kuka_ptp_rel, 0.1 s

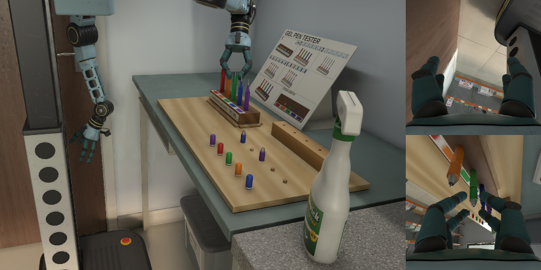R joints 76 17 -92 71 76 -104 83, 485 -140 1061, -19 -37 -91, 88 -47 0, 20, tips 19 -18 131, 19 18 131, -19 18 130, -19 -17 131. L joints -13 22 -51 44 -147 49 -46, -20 284 642, -51 8 -86, 27 -93 -25, 112, tips 19 66 131, 19 -66 131, -19 -66 131, -19 66 131. Torso joints 898. Base. Camera 15 -1149 1323, 32 86 -40, 94 -32 5

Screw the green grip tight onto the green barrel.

R: PTP_REL {A1 1.36, A2 1.68, A3 -2.39, A4 4.96, A5 -2.69, A6 2.62, A7 -7.76}
R: GRIP(20.5)
L: PTP_REL {A1 0.10, A2 -0.13, A3 0.00, A4 -0.30, A5 0.05, A6 -0.11, A7 -0.13}
